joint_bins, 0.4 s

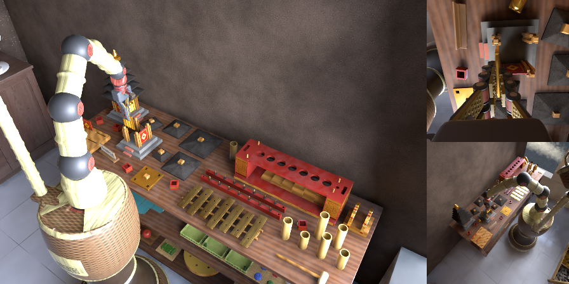R joints -16 15 31 91 0 43 -61, 576 158 243, 0 0 -100, 98 -22 1, 4. Torso joints 244. Base. Camera -657 -854 1422, 68 29 -67, 37 -93 -2

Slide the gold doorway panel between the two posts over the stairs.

128 130 130 128 129 125 127 0 128 128 128 128
